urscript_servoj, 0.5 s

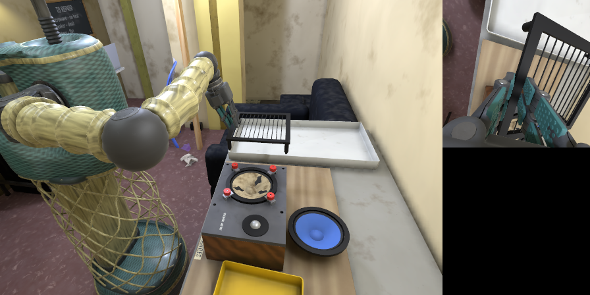R joints 97 18 90 119 -104 -92 6, 605 132 1104, 36 2 -93, 93 8 36, 17. Torso joints 716. Base. Camera 854 -664 1551, -30 78 -56, 95 31 -8
servoj([1.6898, 0.3226, 1.5753, 2.0741, -1.8190, -1.5988, 0.0966])
rq_move(217)
set_torso([0.716])
set_base([0.000, 0.000, 0.0000])

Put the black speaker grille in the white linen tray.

servoj([1.6851, 0.0528, 1.5670, 1.8636, -1.8355, -1.6032, 0.1543])
rq_move(254)
set_torso([0.717])
set_base([0.000, 0.000, 0.0003])
